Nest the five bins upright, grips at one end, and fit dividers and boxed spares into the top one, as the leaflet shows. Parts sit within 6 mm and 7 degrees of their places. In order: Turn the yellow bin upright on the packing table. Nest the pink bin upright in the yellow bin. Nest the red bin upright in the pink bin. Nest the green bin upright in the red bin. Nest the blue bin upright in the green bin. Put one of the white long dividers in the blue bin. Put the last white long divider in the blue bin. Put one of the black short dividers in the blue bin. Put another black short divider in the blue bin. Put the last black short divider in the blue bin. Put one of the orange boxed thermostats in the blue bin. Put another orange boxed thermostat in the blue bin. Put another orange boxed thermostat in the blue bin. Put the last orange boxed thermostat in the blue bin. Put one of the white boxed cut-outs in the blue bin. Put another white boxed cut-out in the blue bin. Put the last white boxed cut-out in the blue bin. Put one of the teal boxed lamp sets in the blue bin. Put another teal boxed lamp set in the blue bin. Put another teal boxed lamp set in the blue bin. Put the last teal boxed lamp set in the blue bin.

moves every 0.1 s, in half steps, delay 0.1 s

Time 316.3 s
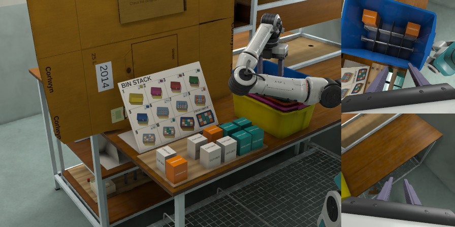C528 R772671712488589544597520487038e828647638 L599686669509599507586496449070e560655607

L489500491
L489500491500496500500
L489500491
L489500491500498500500
L491500493498498502500e499498490
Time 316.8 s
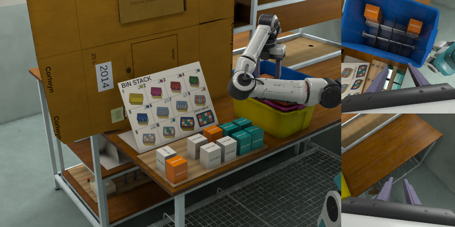C528 R771671712488589544597520487038e828647638 L596686666509599507587496452070e559659607

L491500491498496502500e502488484
L489500491500496500500e502492480
L487500490500496500500e500500480
L487500490500496500500e501500488
L489500491498496500500e500500484
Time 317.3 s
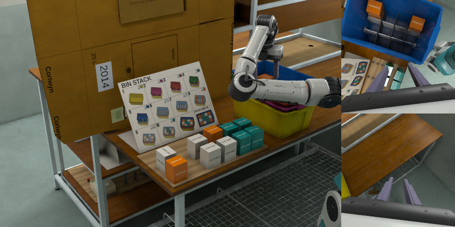C528 R771671712488589544597520487038e828647638 L593686664508599507589496455070e560659603

L489500491e502494484
L489500491500498500500e503492476
L489500491500496500500
L478500481498492502500
L443500453498482502500
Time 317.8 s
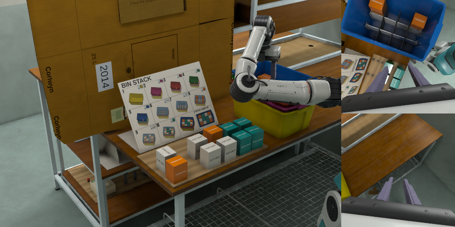C528 R771671712488589544597520487038e828647638 L590686661508599506591495458070e560657597

L414500426498472500500e553438371
L400500410496468500500e575426372
L394500409496468502500e580426401
L392498411496466504500e562456433
L392500409494466503500
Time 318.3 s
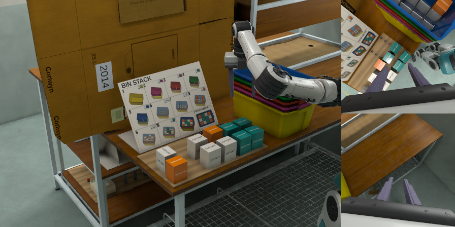C528 R772671712488589544597520487038e828647638 L565686640507600505599494485070e576640568

L392510409494466503500
L392520411494464503500
L395536413494464503500
L401552416495466505500
L405566420495466505500
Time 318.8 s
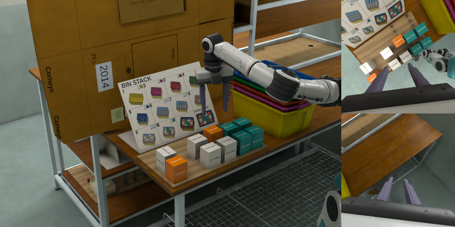C528 R772671712488589544597520487038e828647638 L535692615505600503598495519070e583640559

L406572425494466503500
L410574429496466504500
L413572431495468505500
L425564439495472505500
L437552452496478504500e473530523
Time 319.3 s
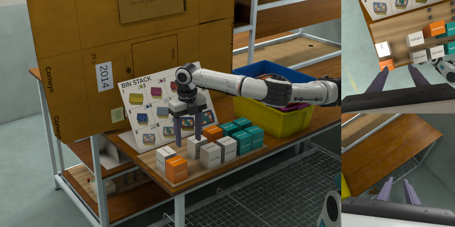C528 R771671712488589544597520487038e828647638 L511712593502600501587498549070e579646561

L453536468496484504500e478526520
L470524482498490504500
L487512494
hold
hold
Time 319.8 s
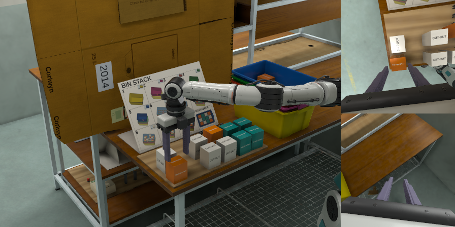C528 R771671712488589544597520487038e828647638 L502719586500600500581500558070e574651565

hold
hold
hold
L498516504
L497532506
L497538506
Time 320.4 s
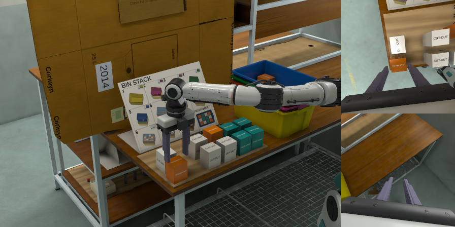C528 R772671712488589544597520487038e828647638 L502721587500600500582500558070e574652565

L498532502
L500518500
L500504500500502500494
L502500500
L500500500500500500500
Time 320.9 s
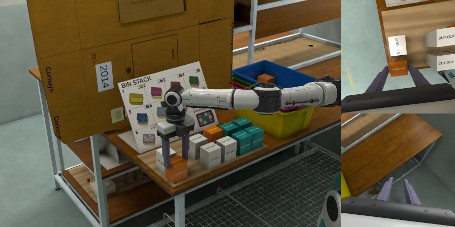C528 R771671712488589544597520487038e828647638 L501727587500600500582500557070e573654565

hold
L500500500
hold
hold
hold
L500500500500500500494
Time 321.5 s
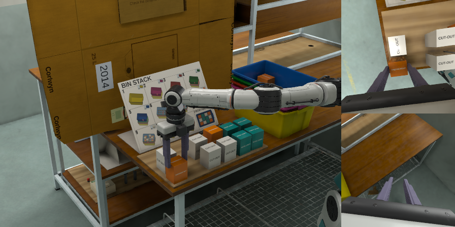C528 R771671712488589544597520487038e828647638 L501727587500600500582500557064e573654565

hold
L500500500500500500494
hold
L500496500500500500494
L500480500
L500458500
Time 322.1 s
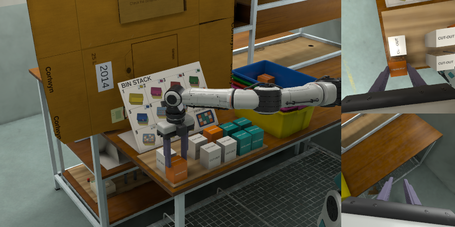C528 R771671712488589544597520487038e828647638 L501726587500600500582500557059e573654565

L500428500
L504408502
L522410523500510500500
L541422549502522502500e518470488
L562440576502532502500e522478480
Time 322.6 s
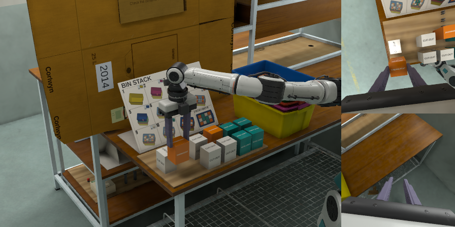C528 R771671712488589544597520487038e828647638 L504705591499600500585501553059e575646566

L578452594502540502500e520480482
L585458601500544502500e515482492
L587458601502544500500e506486501
L587458603502544500500e497490512
L587458603502544500500
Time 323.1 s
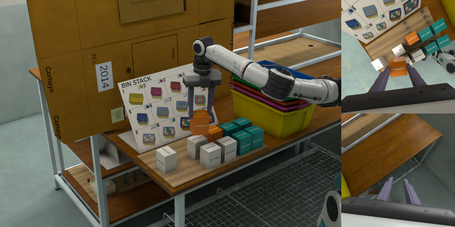C528 R771671712488589544597520487038e828647638 L526691617496600500599504516059e580640563

L587460603502544500500e486482531
L586460605502546500500e489466541
L586460605502546500500e486468551
L586458605502544500500e489462557
L586458605504544500500e492458566
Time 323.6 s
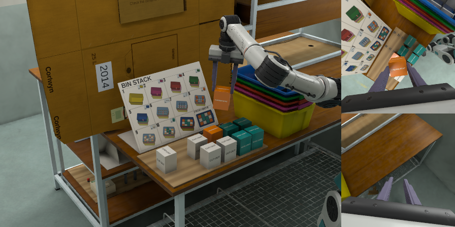C528 R772671712488589544597520486038e828647638 L550680645494600502596506473059e577633573

L586458605504546500500e491464574
L586458605504546500500e494464582
L586460605504544500500e508456586
L586464607504540502500e520452589
L586472607504536500500e523458593
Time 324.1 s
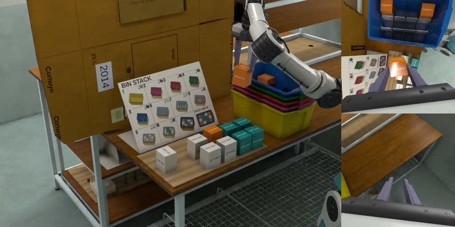C528 R771671712488589544597520486038e828647638 L574669674493600505576509436059e577620594

L582486606504528498500e530464592
L571504601504520498500e526480590
L534528589502512500500e507504579
L495550574502506498500
L472562563
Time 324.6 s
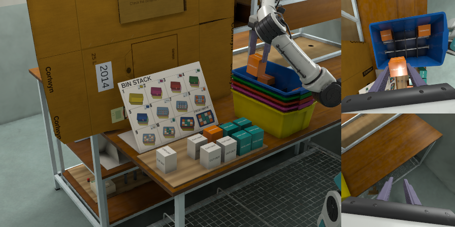C528 R772671712488589544597520487038e828647638 L591670700493600506561509421059e584613620

L465562554
L469548543
L476532529
L488516515
hold
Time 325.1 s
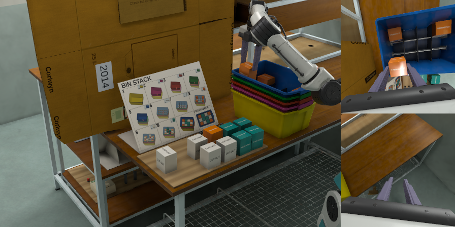C528 R771671712488589544597520487038e828647638 L584684711494600507561509421059e582618631

hold
L498498500
L498500500
L502502496502500500500
L509502495
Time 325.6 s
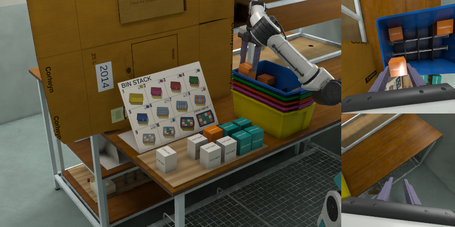C528 R771671712488589544597520487038e828647638 L584684711494600508561510421059e582618631

L507506495
L500514498
L496526502
L496536502
L498532502
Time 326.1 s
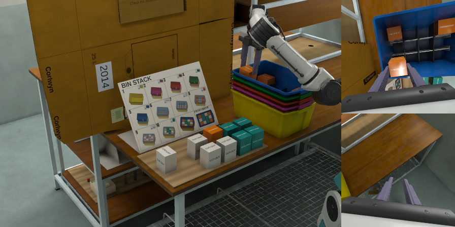C528 R771671712488589544597520487038e828647638 L584688711494599509561511421059e581619630

L500520500
L502514498
L502512496
L502512496
L502512498
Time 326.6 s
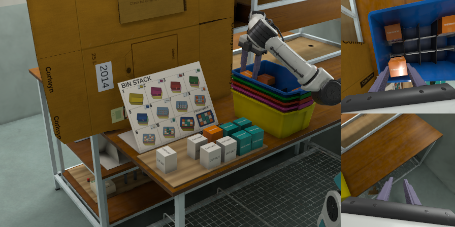C528 R771671712488589544597520487038e828647638 L585694710494599509561511421059e580620630

L498518502495500495500
L495528507491500493500
L497538510491500493500
L499542508493500495500
L502534504496500498500
